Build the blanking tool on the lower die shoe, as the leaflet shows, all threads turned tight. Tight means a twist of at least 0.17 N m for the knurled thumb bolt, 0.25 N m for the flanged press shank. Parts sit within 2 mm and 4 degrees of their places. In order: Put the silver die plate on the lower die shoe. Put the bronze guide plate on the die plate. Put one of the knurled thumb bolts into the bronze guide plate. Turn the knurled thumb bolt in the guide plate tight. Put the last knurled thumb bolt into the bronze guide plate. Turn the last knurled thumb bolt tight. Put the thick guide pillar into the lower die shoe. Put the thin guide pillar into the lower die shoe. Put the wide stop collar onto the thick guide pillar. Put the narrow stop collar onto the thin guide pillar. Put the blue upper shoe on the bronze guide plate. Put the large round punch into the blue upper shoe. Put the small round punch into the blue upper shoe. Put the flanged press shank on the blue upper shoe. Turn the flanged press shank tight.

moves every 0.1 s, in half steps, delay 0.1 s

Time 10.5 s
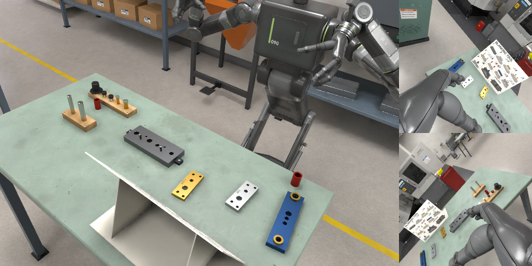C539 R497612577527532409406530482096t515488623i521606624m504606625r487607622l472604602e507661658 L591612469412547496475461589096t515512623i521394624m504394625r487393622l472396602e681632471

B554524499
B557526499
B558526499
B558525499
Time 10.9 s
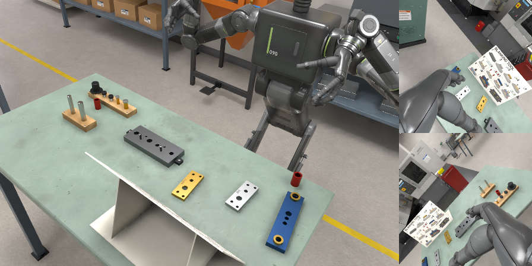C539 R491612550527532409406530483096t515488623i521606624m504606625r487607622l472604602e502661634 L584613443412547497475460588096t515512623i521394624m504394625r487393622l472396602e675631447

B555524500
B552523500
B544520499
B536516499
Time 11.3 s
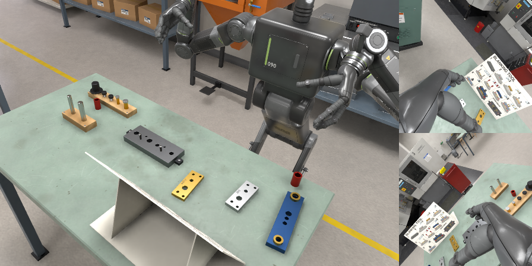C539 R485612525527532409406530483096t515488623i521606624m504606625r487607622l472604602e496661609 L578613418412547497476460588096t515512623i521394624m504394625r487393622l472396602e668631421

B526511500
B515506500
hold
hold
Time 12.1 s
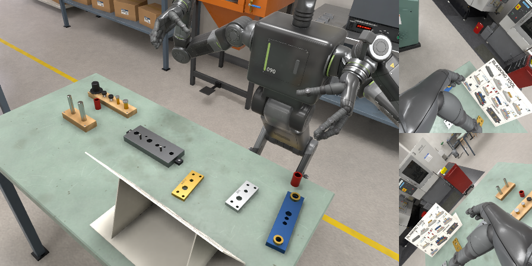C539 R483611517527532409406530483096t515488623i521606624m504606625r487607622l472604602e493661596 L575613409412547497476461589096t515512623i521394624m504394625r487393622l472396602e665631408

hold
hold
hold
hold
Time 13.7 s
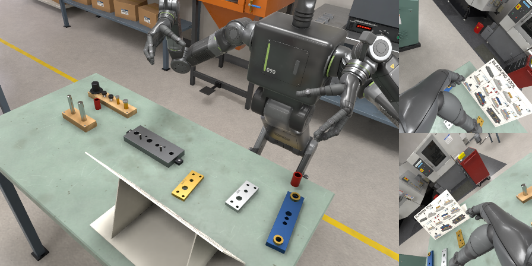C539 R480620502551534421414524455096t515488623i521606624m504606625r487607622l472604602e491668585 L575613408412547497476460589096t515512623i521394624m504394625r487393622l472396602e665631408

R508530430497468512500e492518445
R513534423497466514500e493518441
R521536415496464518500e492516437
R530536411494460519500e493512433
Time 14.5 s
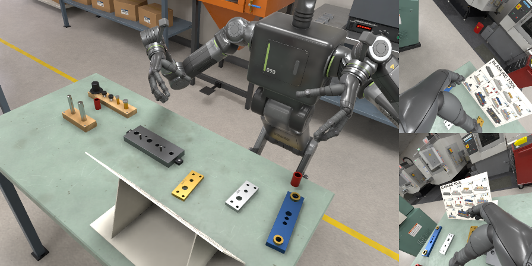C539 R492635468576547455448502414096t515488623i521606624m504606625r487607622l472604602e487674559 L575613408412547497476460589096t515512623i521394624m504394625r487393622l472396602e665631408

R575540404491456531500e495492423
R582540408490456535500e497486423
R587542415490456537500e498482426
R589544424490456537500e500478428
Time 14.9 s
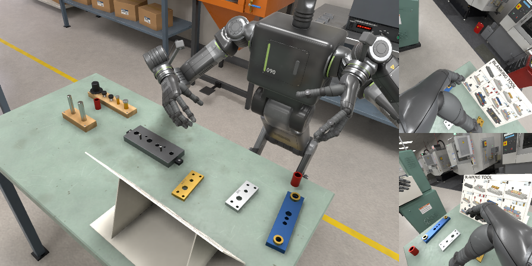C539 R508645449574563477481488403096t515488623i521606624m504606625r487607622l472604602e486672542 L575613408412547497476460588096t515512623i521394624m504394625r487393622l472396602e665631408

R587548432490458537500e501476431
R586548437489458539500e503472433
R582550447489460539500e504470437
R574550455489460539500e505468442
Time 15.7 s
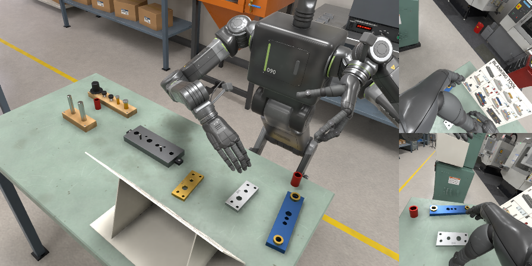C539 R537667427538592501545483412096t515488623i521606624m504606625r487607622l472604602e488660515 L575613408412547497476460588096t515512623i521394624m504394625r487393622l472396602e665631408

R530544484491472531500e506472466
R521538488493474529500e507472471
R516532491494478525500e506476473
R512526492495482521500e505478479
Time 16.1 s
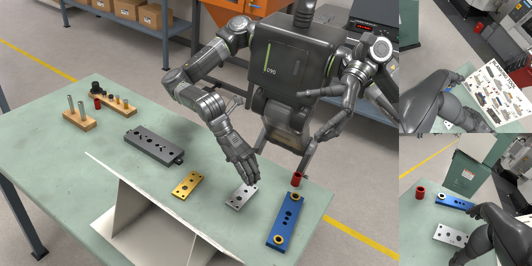C539 R543677423515599502566492425096t515488623i521606624m504606625r487607622l472604602e489654507 L575613408412547497476460588096t515512623i521394624m504394625r487393622l472396602e665631408

R507522495496484518500e504482484
R503516497497488514500e505488489
R502510498498492508500e504494493
Re501496496
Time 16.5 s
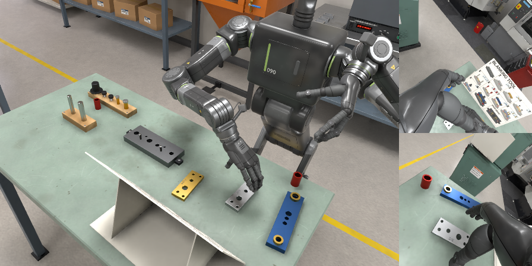C539 R544682421502600501575499434096t515488623i521606624m504606625r487607622l472604602e490650503 L575613408412547497476460588096t515512623i521394624m504394625r487393622l472396602e665631408

R500500502
hold
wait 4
R499496506
R499494506
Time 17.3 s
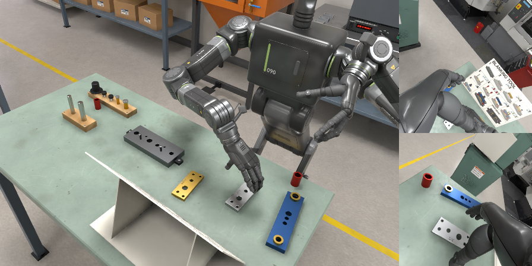C539 R544683421500600501576500435096t515488623i521606624m504606625r487607622l472604602e490649503 L575613408412547497476460588096t515512623i521394624m504394625r487393622l472396602e665631408

hold
hold
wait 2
Rr500497501
Ri501500500m501500500r500476499l501488505
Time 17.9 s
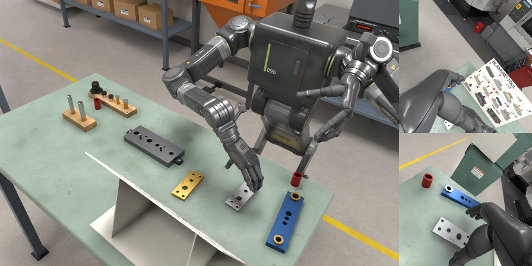C539 R544683421500600501576500435096t515488623i521606624m504606625r487607622l472604602e490649503 L575613408412547497476460588096t515512623i521394624m504394625r487393622l472396602e665631408

Ri502500500m502500500r501442481l505457504
Ri502500500r502440455l507437480
Rr502462451l505450456
Rl503478458
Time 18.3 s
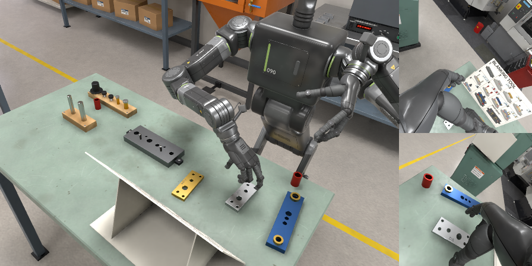C539 R544683421500600501576500435096t515488623i523605624m506606625r489543591l478548596e490649503 L575613408412547497476460588096t515512623i521394624m504394625r487393622l472396602e665631408

Rr501499489
Rr501500497
R500502502t500503501i501493501m500496500r501501495l500501496
R502516498t500509501i501488501m500491500
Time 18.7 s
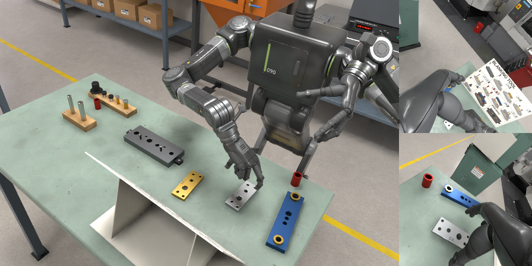C539 R544683421500600501576500435096t515488623i523606624m506606625r490539571l479538563e490649503 L575613408412547497476460588096t515512623i521394624m504394625r487393622l472396602e665631408

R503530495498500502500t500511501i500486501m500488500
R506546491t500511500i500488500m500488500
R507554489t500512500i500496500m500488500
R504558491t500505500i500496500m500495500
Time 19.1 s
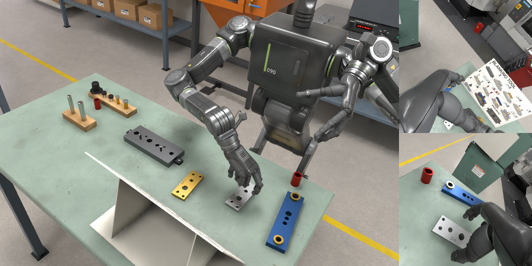C539 R545691419500600500576500435075t515501624i524588626m506592625r491540566l479539560e492652503 L575613408412547497476460588096t515512623i521394624m504394625r487393622l472396602e665631408

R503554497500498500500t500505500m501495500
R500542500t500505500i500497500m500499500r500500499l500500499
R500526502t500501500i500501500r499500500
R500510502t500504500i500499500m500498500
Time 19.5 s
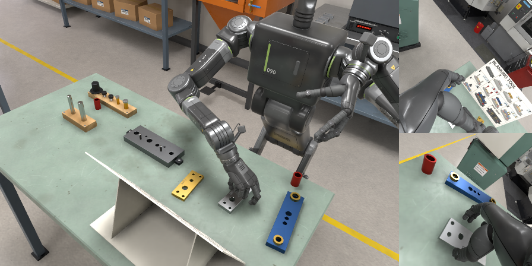C539 R546700418500600500577500436066t515505624i524586626m506587625r491540566l479539560e495657503 L575613408412547497476460588096t515512623i521394624m504394625r487393622l472396602e664631408

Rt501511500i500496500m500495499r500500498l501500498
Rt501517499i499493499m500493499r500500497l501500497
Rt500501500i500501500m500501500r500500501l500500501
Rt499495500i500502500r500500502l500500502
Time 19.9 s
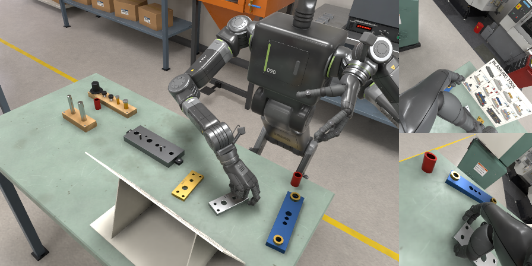C539 R546702418500600500576500436052t516515624i523582625m506581624r490540564l479539557e496658503 L575613408412547497476460589096t515512623i521394624m504394625r487393622l472396602e665631408

Rt499490500i501504500m500504501l500500502
Rt499493500i500503500
R500480502t500498500i500502500
R500456502t500501500i500500501
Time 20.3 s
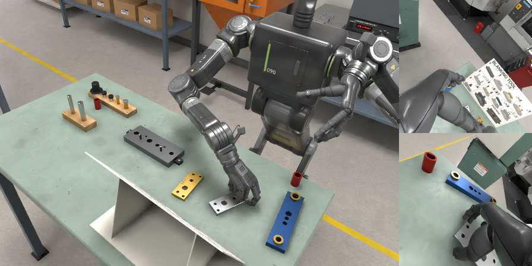C539 R546702418500600500576500436065t515506624i524587625m506585625r490540566l479539559e496658503 L575613408412547497476460588096t515512623i521394624m504394625r487393622l472396602e665631408

R492438498500508500500i500499500
R483438494500518500500
R474456488500526500500
R469476483498530500500
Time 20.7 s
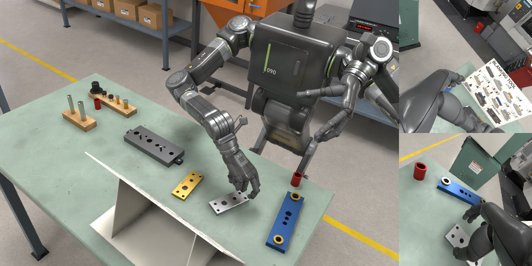C539 R543690417500600500571500429064t515507624i524586625m506586625r490540566l479539559e493653502 L575613408412547497476460588096t515512623i521394624m504394625r487393622l472396602e665631408

R465492482500532500500
R465496482500534500500e491490502
R472508488500526500500
R483522494500516502500
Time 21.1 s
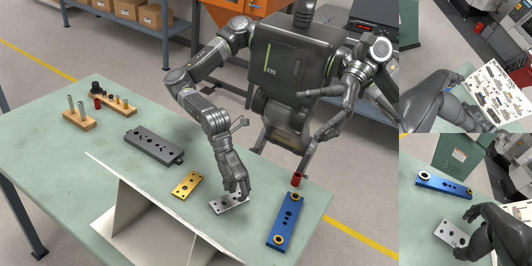C539 R536689412500600500552500415064t515507624i524586625m506586625r490540566l479539559e492651502 L575613408412547497476460588096t515512623i521394624m504394625r487393622l472396602e664631408

R494522501
hold
hold
R500498502
hold
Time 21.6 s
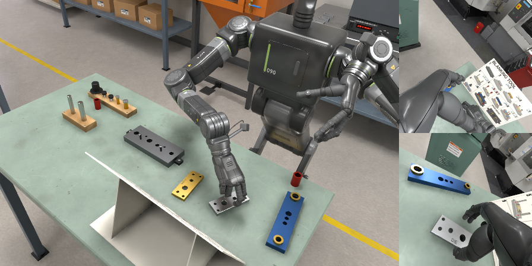C539 R535692412499600500548501412064t515507624i524586625m506586625r490540566l479539559e492652503 L575613408412547497476460588096t515512623i521394624m504394625r487393622l472396602e664631408

R500506502
R500516502498500498500
R500530502
R498538502
R500532502
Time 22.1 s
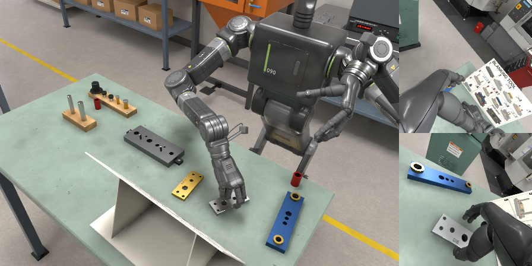C539 R535696412500600500548500412064t515507624i524586625m506586625r490540566l479539559e492655504 L575613408412547497476460588096t515512623i521394624m504394625r487393622l472396602e664631408

R500522502
R500510502
hold
hold
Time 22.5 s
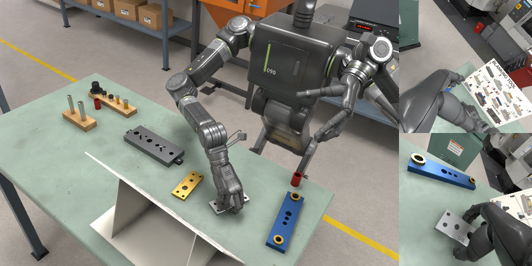C539 R535702411500600500548500412064t515507624i524586625m506586625r490540566l479539559e493657504 L575613408412547497476460588096t515512623i521394624m504394625r487393622l472396602e664631408

Rt500502500i500498500m500498500
Rt500505500i500495500m500495500
Rt500505500i500495500
Rt500505500i500495500m500495500
Rt500505500i500495500m500495500
Ri500495500m500495500
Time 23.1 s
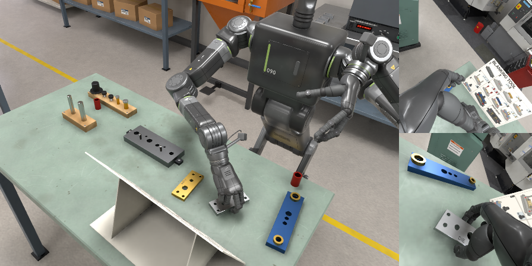C539 R535702411500600500548500412054t515512624i524581625m506581625r490540566l479539559e493657504 L575613408412547497476460588096t515512623i521394624m504394625r487393622l472396602e664631408

Rt500504500i500495500m500498500
R499498504t500504500i500501500m500500499
Rt501510499i499495499m500494498r500500499l500500499
Rt502524495i499488498m500487497r500500497l500500498
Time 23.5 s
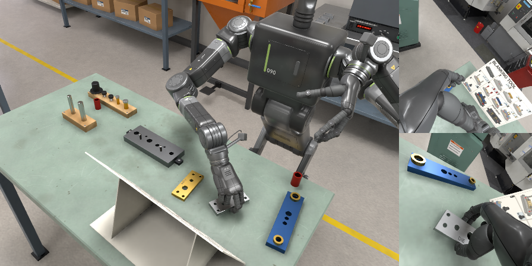C539 R535702411500600500548500412048t515515624i524578626m506578626r490540566l479539559e493657504 L575613408412547497476460588096t515512623i521394624m504394625r487393622l472396602e664631408

Rt503535490i498480496m500481495l501500497
R499478504m500481494r500500497
R495456505500502500500t503536489i498479496m499480494r500500497l501501497
R472444516498512500500r500500497
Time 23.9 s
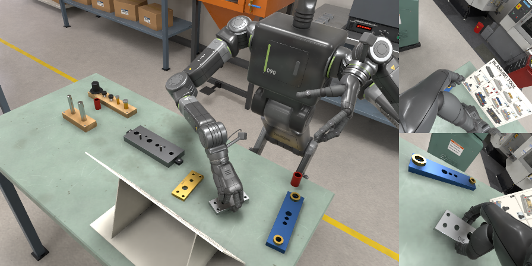C539 R535700412500600500548500412044t515517624i523576625m507576625r490540563l479539557e493657504 L575613407412547497476460588096t515512623i521394624m504394625r487393622l472396602e664631408

R443448532498524500500t503537488i499481496r500500497l500501498
R425464542500532500500r500500497l500500498
R420474544500534500500
R420484546500534500500r500501497l500501498e463490557
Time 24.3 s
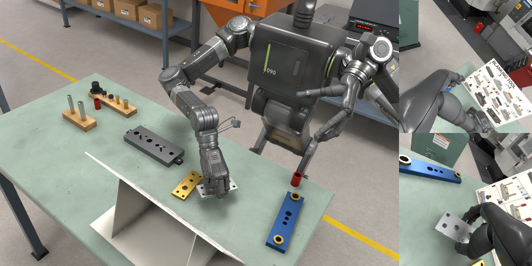C539 R522692418500600499532499405044t515517625i524576626m506576625r490540559l479540554e486654511 L575613408412547497476460589096t515512623i521394624m504394625r487393622l472396602e664631408

R420484546500536500500e466490558
R421484550500536500500e470492559
R426484555500534498500r499501499l500501499e472492561
R427484559500534500500e473490564
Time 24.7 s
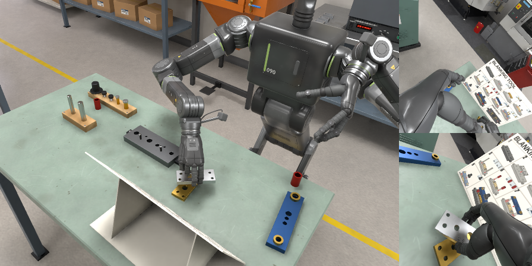C539 R506690428500600499506499400044t515517625i524576626m506576625r490541557l478541552e479653524 L575613408412547497476460588096t515512623i521394624m504394625r487393622l472396602e665631408

R428484566502534500500e477490567
R432486573502534500500r500502499e480488571
R436484576500534500500e481486576
R438484582500534500500e484484580
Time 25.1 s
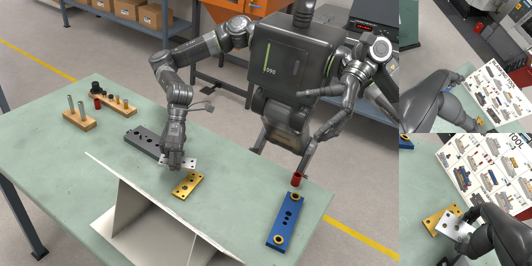C539 R491687442500600500481500402044t515517625i524576626m506576625r490543556l478542551e474651539 L575613408412547497476460589096t515512623i521394624m504394625r487393622l472396602e665631408

R442484583500534500500e488482579
R444486584502534500500e492476580
R444486586502532500500
R446486586502532500500
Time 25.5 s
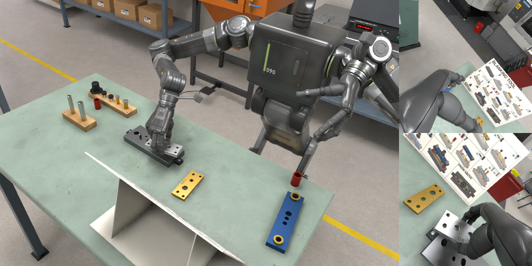C539 R478685460500600500457500410044t515517625i524576626m506576625r490543556l478542551e471647557 L575613408412547497476460589096t515512623i521394624m504394625r487393622l472396602e665631408

R446488584500532500500
R461500563500524500500
R479514536500514500500
R495516513
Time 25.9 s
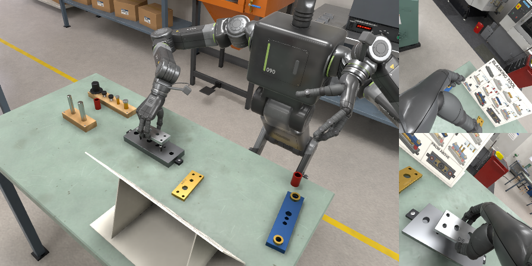C539 R468685475500600499440499420044t515517625i524576626m506576625r490543556l478542551e472641573 L575613408412547497476460589096t515512623i521394624m504394625r487393622l472396602e665631408

hold
hold
R502494500502500500500
R502494500
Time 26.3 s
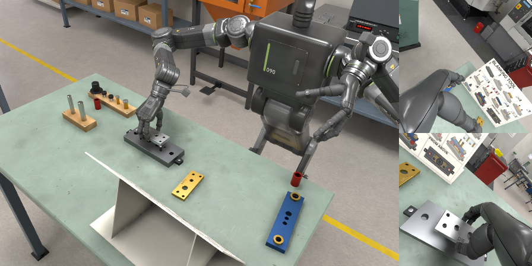C539 R468688476500600499439500421044t515517625i524576626m506576625r490543556l478542551e473641574 L575613408412547497476460589096t515512623i521394624m504394625r487393622l472396602e665631408

hold
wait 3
R502494498
hold
hold
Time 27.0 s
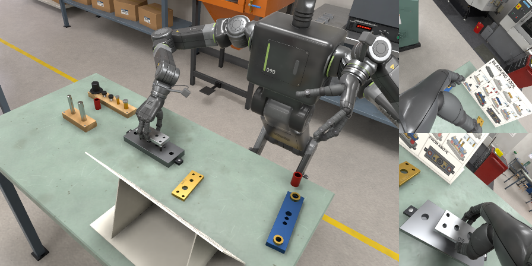C539 R468688475500600500439500421044t515517625i524576626m506576625r490543556l478542551e472642574 L575613408412547497476460589096t515512623i521394624m504394625r487393622l472396602e665631408

R502494500
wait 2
R504498499498502500500
R504500499
R504504499t504537488m500482495
R502506500
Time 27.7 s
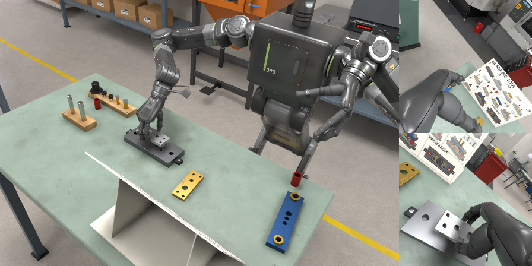C539 R468688475500600499438500421044t515517625i524576626m506576625r490543556l478542551e473642573 L575613408412547497476460589096t515512623i521394624m504394625r487393622l472396602e665631408

R502508500
R502506502
R502512502
R502516502
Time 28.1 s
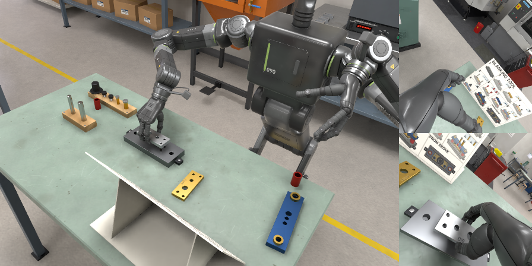C539 R468689475500600499438499421044t515517625i524576626m507576625r490543556l478542551e473643574 L575613408412547497476460589096t515512623i521394624m504394625r487393622l472396602e665631408

R500494500
R500494500502500498500
hold
hold
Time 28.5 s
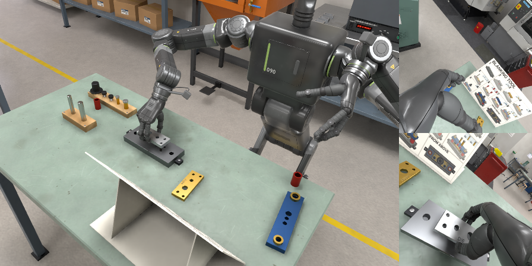C539 R468689475500600499438499422044t515517625i524576625m507576626r490543556l478542551e473643573 L575613408412547497476460589096t515512623i521394624m504394625r487393622l472396602e665631408

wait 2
R502494502
R503492503
R502490502t505537487i497481495
R500490502500502500500
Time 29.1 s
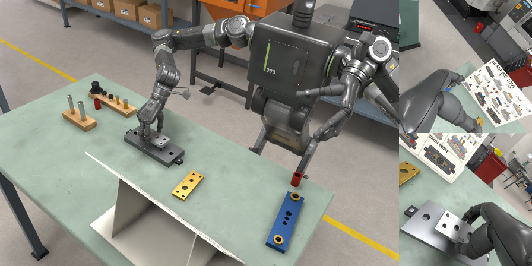C539 R468689475500600499438500421044t515517625i524576625m507576626r490543556l478542551e473643574 L575613408412547497476460589096t515512623i521394624m504394625r487393622l472396602e665631408

R500494502
R502500502
R502504500
R502506500
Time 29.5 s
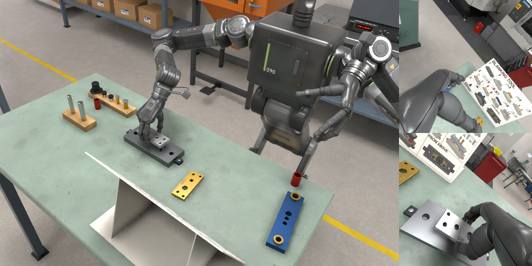C539 R468689475500600499437500422044t517518624i523576625m507576626r490543556l478542551e473643574 L575613408412547497476460589096t515512623i521394624m504394625r487393622l472396602e665631408

R502510500
R500512500
R500512502
R500516502t502538488i499482496m499484495
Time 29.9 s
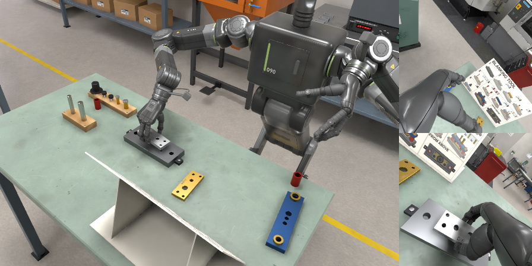C539 R468691475500600499438499422044t516517624i523575625m506575625r490543556l478542551e473643574 L575613408412547497476460589096t515512623i521394624m504394625r487393622l472396602e665631408

R500494500
hold
hold
hold
